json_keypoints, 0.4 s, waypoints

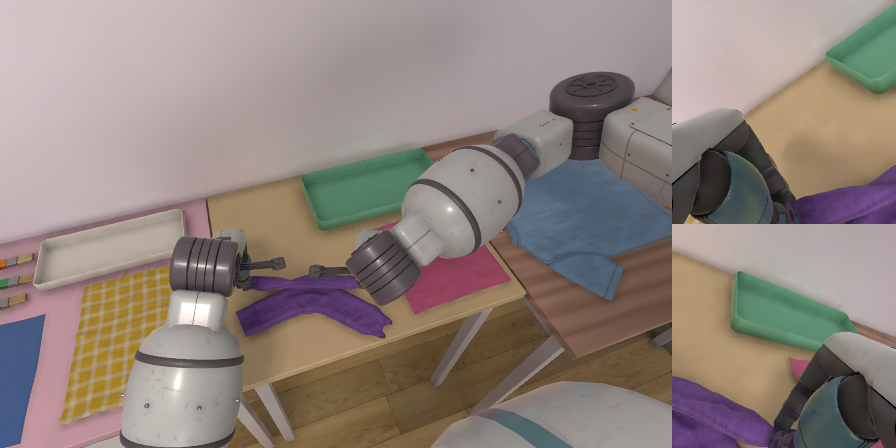R 523 112 84, 1 1 -100, 88 -47 0, 0, tips 22 47 152, 25 68 154, 9 55 79. L 605 353 88, 0 -1 -100, -100 4 0, 0, tips 22 -48 154, 25 -67 156, 8 -56 79. Base. Camera 156 299 751, 60 -20 -77, -33 -95 -1
{"right": {"points": [521.7, 110.7, 203.9, 513.9, 116.9, 83.9, 531.6, 107.6, 83.9], "thumb": [22.3, 46.7, 151.7], "index": [24.8, 68.3, 153.6], "middle": [8.8, 55.5, 78.9]}, "left": {"points": [604.6, 354.1, 208.3, 594.9, 353.7, 88.2, 614.8, 352.8, 88.3], "thumb": [22.1, -48.5, 154.1], "index": [25.5, -67.1, 155.8], "middle": [8.5, -55.8, 79.0]}, "base": [0.0, 0.0, 0.000]}

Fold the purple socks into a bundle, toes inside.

{"right": {"points": [472.3, 127.2, 164.3, 463.7, 132.9, 44.3, 481.8, 123.5, 44.3], "thumb": [22.4, 52.0, 150.1], "index": [25.7, 62.5, 151.4], "middle": [8.8, 55.6, 78.9]}, "left": {"points": [550.0, 371.2, 166.3, 540.0, 370.7, 46.3, 560.1, 370.0, 46.3], "thumb": [22.5, -62.9, 149.3], "index": [27.3, -52.7, 151.3], "middle": [8.5, -55.9, 79.0]}, "base": [0.2, 0.2, 0.000]}
